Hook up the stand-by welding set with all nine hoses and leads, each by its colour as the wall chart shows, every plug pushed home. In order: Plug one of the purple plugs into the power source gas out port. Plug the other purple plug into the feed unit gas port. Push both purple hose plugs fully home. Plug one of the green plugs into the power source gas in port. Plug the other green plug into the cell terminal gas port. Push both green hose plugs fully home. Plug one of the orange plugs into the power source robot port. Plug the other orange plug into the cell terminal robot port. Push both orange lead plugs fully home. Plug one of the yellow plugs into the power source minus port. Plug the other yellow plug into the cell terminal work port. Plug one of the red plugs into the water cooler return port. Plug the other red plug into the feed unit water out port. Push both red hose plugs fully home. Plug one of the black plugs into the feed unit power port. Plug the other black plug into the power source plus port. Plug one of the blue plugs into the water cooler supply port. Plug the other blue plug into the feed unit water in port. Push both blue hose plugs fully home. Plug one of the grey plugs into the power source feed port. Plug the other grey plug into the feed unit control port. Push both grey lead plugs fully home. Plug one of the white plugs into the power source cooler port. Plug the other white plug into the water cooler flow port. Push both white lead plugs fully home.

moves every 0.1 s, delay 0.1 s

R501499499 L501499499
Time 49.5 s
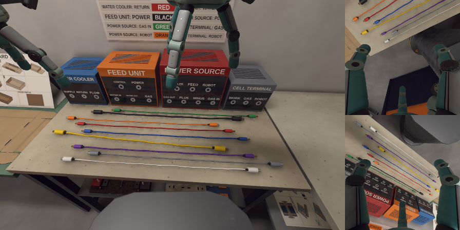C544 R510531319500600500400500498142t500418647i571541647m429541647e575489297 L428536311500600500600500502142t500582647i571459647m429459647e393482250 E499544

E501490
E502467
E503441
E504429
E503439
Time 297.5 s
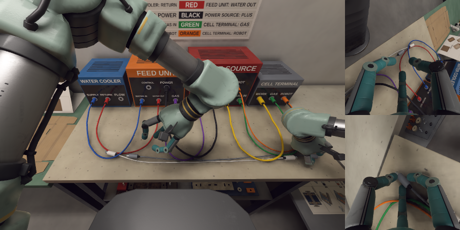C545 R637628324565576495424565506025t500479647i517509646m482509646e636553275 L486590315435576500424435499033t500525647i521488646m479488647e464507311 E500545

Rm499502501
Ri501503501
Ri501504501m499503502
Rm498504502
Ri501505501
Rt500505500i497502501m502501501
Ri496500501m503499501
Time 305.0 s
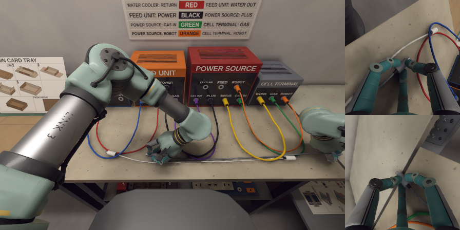C545 R655623324572569494431572506011t500490645i514506646m487506646e639553268 L482628325436576504424435505013t500514646i513494646m486494646e464539323 E500545

L501492499500500504500e509500498
L502489498501500506500e512500497
L502487498501500506500t500496498i485506492m514506493e512500497
L502487498501500506500e512500497
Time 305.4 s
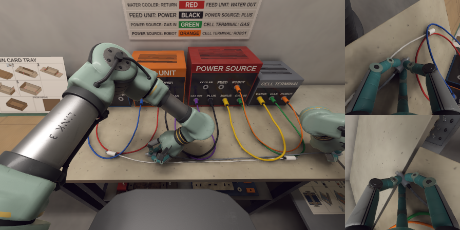C545 R655623324572569494431572505011t500490645i514506646m487506646e639553268 L482627324433574504426433505010t500510645i513494646m486494646e466539322 E500545

L502489499m515506492e509501498
L501493499500500503500i485505492
hold
Lm515504492
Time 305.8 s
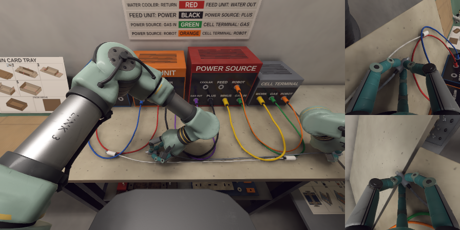C545 R655623324572569494431572506011t500490645i514506646m487506646e639553268 L483623324429570505430429505011t500510645i513494646m486494646e469538321 E500545

hold
hold
R498487499500499498500 L499495498501501503500t500497499i485504493m514504493
R498476498500498497500 L500491498501502506500e511501497
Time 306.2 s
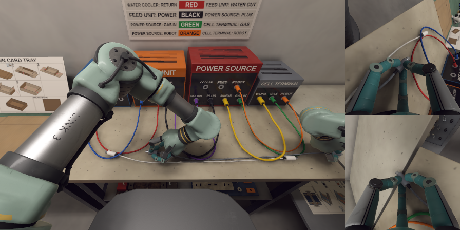C545 R655623324572569494431572506011t500490645i514506646m487506646e639553268 L483623324428570505431428505011t500510645i513494646m486494646e470538321 E500545

R497463497500496495500 L501486497501503509500e516499495
R497454495500495494500 L502482495501505511500i484504492m515503493e520497493
R496447492500493494500 L502477492502507511500
R496442488500491494500 L502472491502508511500t500498499i484504492
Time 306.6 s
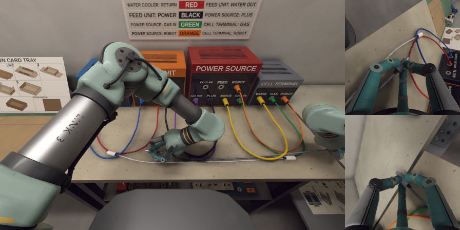C545 R655613323575566497434575503010t500490645i514506646m487506646e641551264 L483619324423563508437422506011t500510645i513493646m486493646e475537319 E500545

R496442484500490495500 L502468494502509509500
R495446481500490496500 L502466499501509507500
R494455480500490498500 L502464508500509503500i484504492
R493464480499490499500 L501463516500509500500t500499500
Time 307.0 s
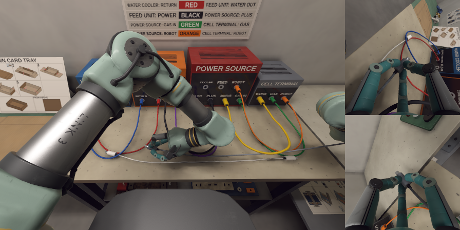C545 R654598320578563504437578497010t500491644i514506646m487506646e643549257 L484611323419556516445417510011t500510645i513493646m486493646e480531316 E500545

R489473485499489501500 L500463524499510498500e481479500
R484480492499488501500 L498464528499511496500e476480502
R476484502499486502500 L496466527498513495500m516503493e472482503
R469486510499484502500 L495467522498515495500m516503492
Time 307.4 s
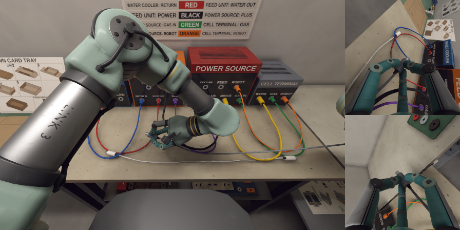C545 R651589316576563514438577488010t500490645i514506646m487506646e645550249 L484599330422557524445418517011t500510645i513493646m486493646e473521315 E500545

R461487519499481502500 L493468511498518496500t500499500
R455486526499478502500 L492468502498520496500
R450486532499476502500 L491469493498522497500
R447485534499474502500 L490469489498523497500i483503491
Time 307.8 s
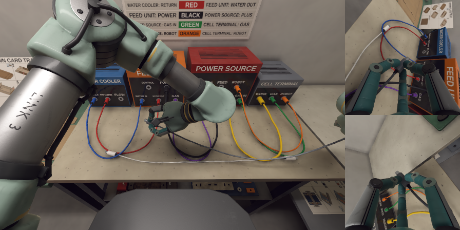C545 R639585322570565528440576475010t500490645i514506646m487506646e644548254 L483590335430562537446421529011t500510645i513493646m486493646e464514315 E500545

R445485536499474502500e491483530 L489470486498523497500m517503492
R444484536500473502500e490484529 L489470486498523497500
R443485536500473502500e489484529 L489472489498523497500
R442486534500473501500 L489474494499523497500
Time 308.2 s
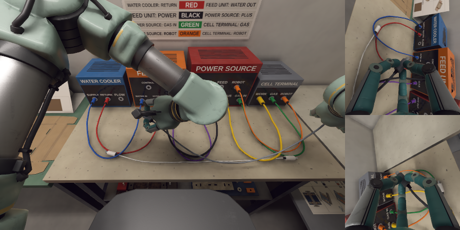C545 R625582332561567543446574461010t500490645i514506646m487506646e642544260 L481582332441564549451423542011t500510645i513493646m486492646e455509314 E500545

R441487533499473501500 L489477502499523498500
R440487532500473501500 L489480511499524498500
R438488531500473501500 L488485520499524499500
R436489530500473501500 L488489529499524499500e441534509
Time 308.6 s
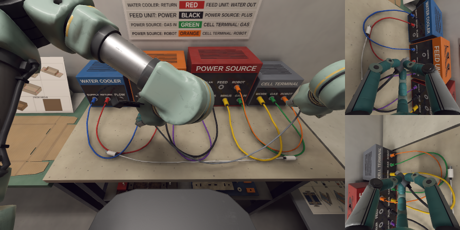C545 R605578345543568559460573445010t500490645i514506646m487506646e637539272 L478574333459567562463426556011t500510645i513493646m486492646e438510314 E500545

R434490529500473500500 L487493538500524500500
R434492528500473500500 L487496545501524500500
R434493528501474500500 L487499549501523500500e442574509
R436495529501475500500 L486501551501522500500e448580505
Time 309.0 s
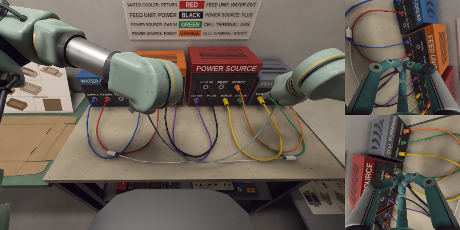C545 R588575353528568568475573437010t500490645i514506646m487506646e633537279 L476573342474568569476427563011t500510645i513493646m486492646e424520316 E500545

R442499530501477500500 L487505551502520501500
R449505531500479500500 L488510549502518501500
R459513532500483500500 L490517547502514501500
R468520533500487500500 L492523545502511501500
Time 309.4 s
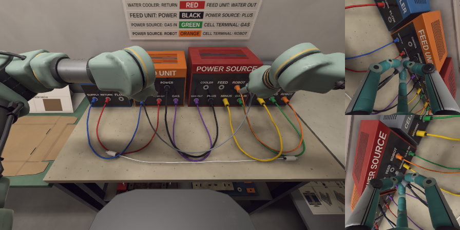C545 R569575363510568573491573433010t500490645i514506646m487506646e627538289 L474574358490568573490426567011t500510645i513493646m486492646e410544317 E500545

R479528535501491500500 L494531543501508500500
R487534535 L496536540
R494537534 L498539537501503500500
R497537532 L500537533
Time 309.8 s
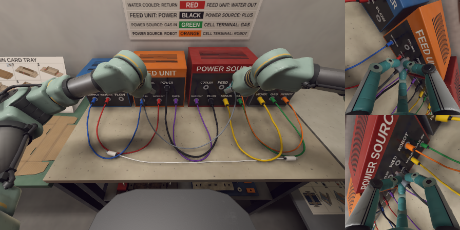C545 R561583374502568573500573432010t500490645i514506646m487506646e622543296 L472583372497567574497426567011t500510645i513493646m486492646e408563316 E500545

R499533527 L501533527
R499527522 L501527522
R500520516 L500520516
R499514511 L500514511e504515498
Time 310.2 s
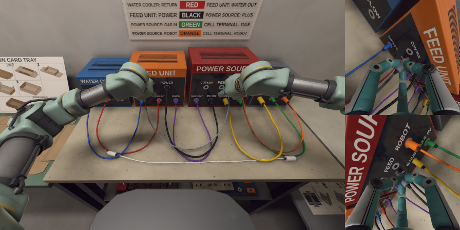C545 R560594383501568574500574432010t500490645i514506646m487506646e618550300 L471594382497567574498426567011t500510645i513493646m486492646e409574315 E500545

L500508506
hold
hold
hold
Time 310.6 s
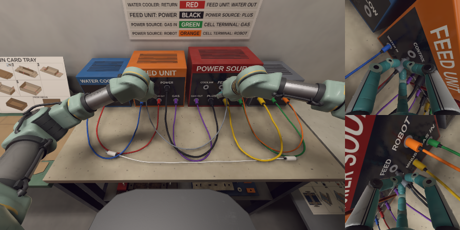C545 R560598386501568574500574432010t500490645i514506646m487506646e617553301 L471598385498567575499425567011t500510645i513493646m486492646e411577314 E500545

hold
hold
hold
L501498498
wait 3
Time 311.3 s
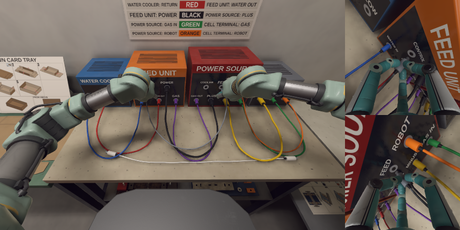C545 R560598386501568574500574432010t500490645i514506646m487506646e617553302 L472598385498567575498425566011t500510645i513493646m486492646e411577314 E500545

hold
R500498501500499500500 L499498501
R500498504 L499498504500499500500
R500498506499499500500 L499498507500498500500
R500498507499499500500 L499498509500497500500
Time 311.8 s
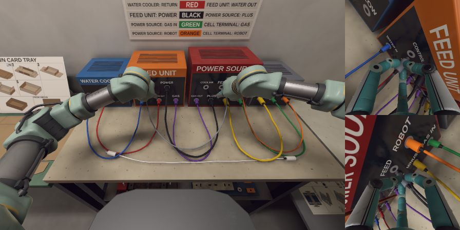C545 R560598387500568574500574432010t500490645i514506646m487506646e617553302 L472598386497567575498425566011t500510645i513493646m486492646e411577315 E500545

R500498507 L499498509
R499497507 L499498509
R499497507 L499498507
R499498507 L499498506
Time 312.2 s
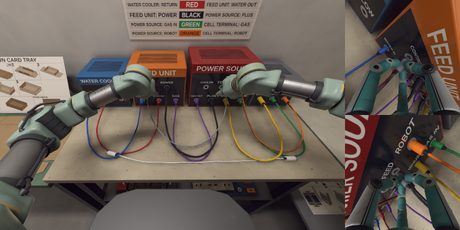C545 R560598390500568573501573432010t500490645i514506646m487506646e616553303 L472597389496567574497425567011t500510645i513493646m486492646e413576316 E500545

R499498505 L500498505
R499498504 L500498504
hold
R500499503i486493493m514494493
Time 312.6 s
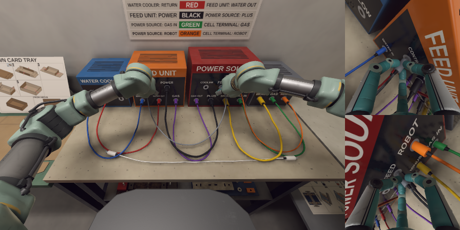C545 R560597391500568573501573432010t500491644i514506646m487506646e615553304 L472597391496567574497425567011t500509645i513492646m486492646e414576316 E500545

L499499502i483504492
Rt500504498
hold
hold
L499499501502500499500
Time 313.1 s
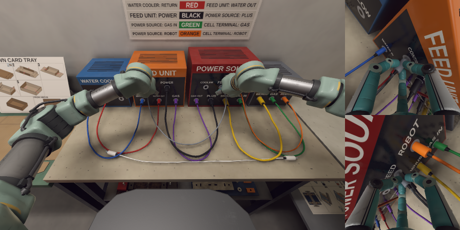C545 R560597392500568573501573432010t500491644i514506646m487507646e615553304 L472597391496567574497426567011t500509645i513492646m486492646e414576317 E500545

L498500501503501500500
L498500502
L498500502503501500500
L498500503503501500500
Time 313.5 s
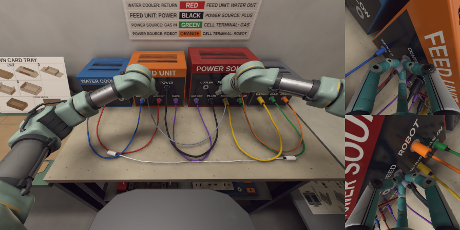C545 R560597392500568573501573432010t500491644i514506646m487507646e615553304 L472597392496565576497424565011t500509645i513492646m486491646e413577316 E500545

Ri486494493 L499500503
hold
hold
hold
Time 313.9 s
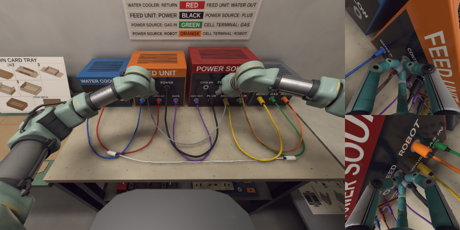C545 R560597392500568573501573432010t500491644i514506646m487507646e615553304 L472598392497564577498423564011t500509645i513491646m486491646e413577316 E500545

hold
R499499503t500509496i479490488m520490488 L499498504t500496497i476510485m524509485
R499499505t500509495i481491489m518491489 L499498506t500495497i479509488m521509488
R499499503t500503499i493497497m506497497 L499498504t500499500i492503497m507503497
R500499501t500498500i501500500m499500500 L498498501t500502501i501499500m499499500
R500500499t500496500i502501500m498501500 Lt500504501i502499500m498499500
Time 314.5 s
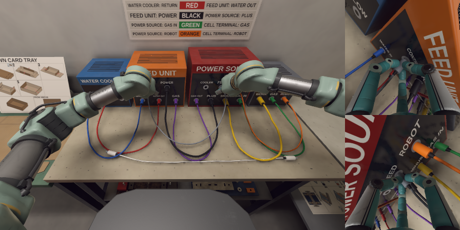C545 R560597393500568573501573432009t500492644i514506646m487507646e614553305 L472598393497564577498423564010t500507644i513491646m486491646e413577316 E500545

R500500498t500495500i503501500m497501500e501498499 L498499498t500505501i503499500m497498500
R500503492504500500500t500495501i504502500m497502500e505502496 L499502491502501500500t500505501i503498500m497498500
R500505485507500500500t500492502i504504500m496503500e509509492 L499505483504502500500t500509501i505497500m495497500e496506496
R500508479511500500500t500492502i502503500e513516488 L498508477506502500500t500509501i503499500m496498500e488516490
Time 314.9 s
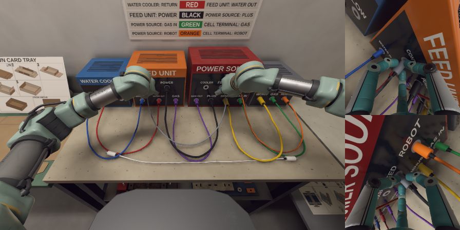C545 R560598392500568573501573432017t500487644i517507647m484508647e615553303 L471598392497564577498423563018t500512645i516490647m482489646e412577315 E500545

R501509478511500501500 L498509477506502500500m499500500e488517489
R500507483509500501500t500496501 L498507482505502500500m501501500
L499504490
Lt500501500m501501500
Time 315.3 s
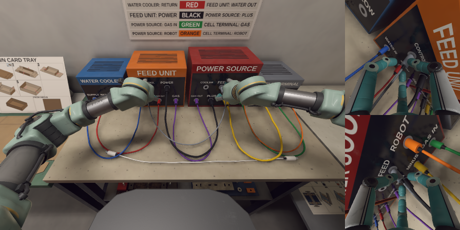C545 R561601386499559581500581441028t500478647i519510647m481511647e619558299 L471600386499558581499419558028t500522646i519489647m480488646e408582312 E500545

Ri496499500m504498500 Li497502500m503502500
Ri495498500m505498500 Li496503500m504503500
Li496503500
Ri495497500m505498500 Li496503500m504503500
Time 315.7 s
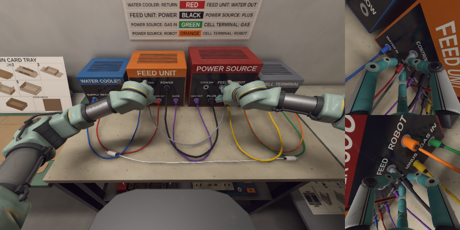C545 R561601386499558581500581442025t500478647i517510647m483509647e619558299 L471601385499558582500418558026t500523646i517490647m482490647e408583311 E500545

Ri495497500m505497500 Li496503500m504502500
Li496502500m504502500
R499499499 Li495502500m504502500
Rt500506497i494497496m506497496 Li496502500m504502500
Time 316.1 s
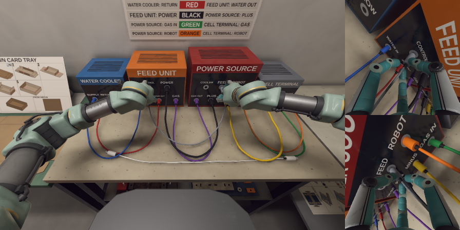C545 R561601386499558581500581442017t500477647i512507647m488507647e619558299 L471601385499558582500418558019t500523646i513493647m487492647e408583312 E500545

Ri494497496m506497496 Lt500497499i496502498m503502498
Rt500507498i494497497m506497497 Lt500494498i495503496m506503496
Rm504498498 Lt500493498i494504496m506504496
hold
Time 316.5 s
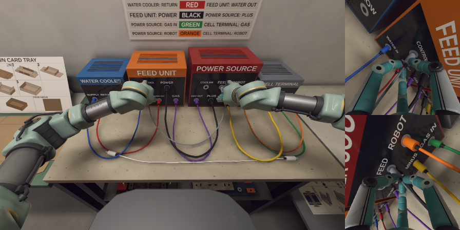C545 R561601386499558581500581442010t500480645i508505645m492505645e619558299 L471601385499558582500418558012t500522646i507495645m490494646e408583311 E500545

L499498498i498502499
R499496499m504497498 L499496498
R499494499t500505498 L499493499
R499493500 L500493500
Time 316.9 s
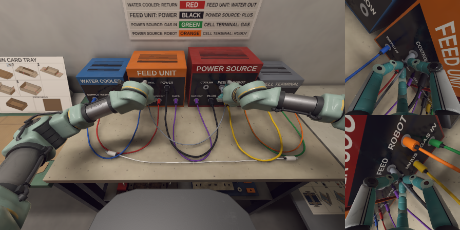C545 R561601386499558581500581442010t500480646i508505645m492505645e619558299 L471600385499558582500418558010t500521646i506497644m491494645e408582312 E500545

R500493502 L500494502t500494498i497502499m506504497
R500495506t500506498i495496497m506496497 L500495506t500493498i496503498m507505496
R500496510t500506498i494496496m507496496 L499497509t500493497i494503497m508506495
R499497513t500506498i493495496m508495496 L499498512t500492497i493504496m509507495
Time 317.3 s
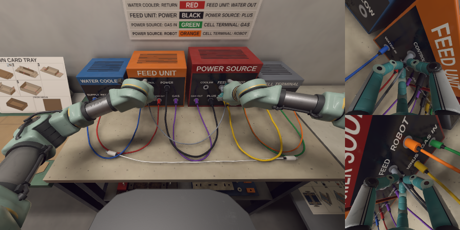C545 R561600387499558581500581442009t500482645i508506645m492506645e619557300 L471599386499558581500419558008t500519646i506496644m491493645e409582313 E500545

R499498514t500507497i491494495m509494495 L498499514i492505495m510508494
R499499515t500507497i490493494m510493494 L498500515t500492497i491506495m511509494
R500499514t500507497i489492494m511492493 L498500514t500492497i491508494m512510493
R500500514t500507497i489491493m512491493 L498500515t500492496i490509493m513511491
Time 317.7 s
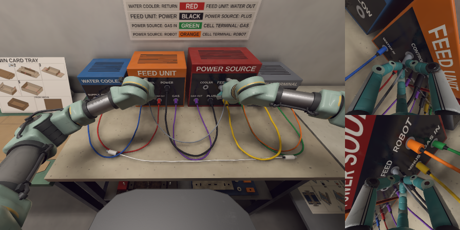C544 R561599390499558581500581442008t500485645i507506645m492506645e618557303 L472599390500558581500419558007t500515644i504494644m492491646e409581315 E500545

R500499511t500508496i488491492m513491492 L498500514t500492496i489511493m514513490
R500498511t500508496i487489491m514490491 L498500514t500492496i488512492m515514489
Rt500509496i486489491m515489490 Lt500492496i487513491m516515488
R501498511t500509496i485488490m516488489 L498500514
Rt500510495i484487489 Lt500491496i486514490m518516487
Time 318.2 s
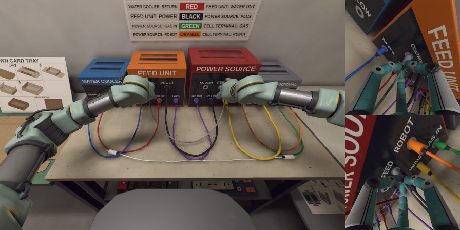C544 R560599392499559581500581441007t500487644i507508645m492508645e617557304 L472599391500559581500419559007t500513643i504492643m492490646e410581316 E500545

Ri483487488m518487488 Lt500490495i485515489m519517486
Rt500511495i482486488m519486487 Lt500489495i484516488m520517485
Rt500511494i481485487m520485486 Lt500489494i483516487m521518484
Rt500512494i480485486m520485485
Rt500512493i479484485m521484484 L498500513t500488494i482517486m521520483
L498500511
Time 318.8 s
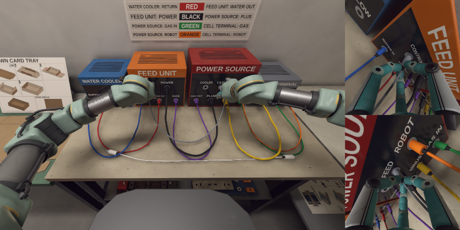C544 R560599392499559581500581441007t500488644i507508645m492508645e617557304 L472599391499559581500419559007t500512643i503491643m493488646e410581316 E500545

L497500509
L496500508
L496500507
L496500508
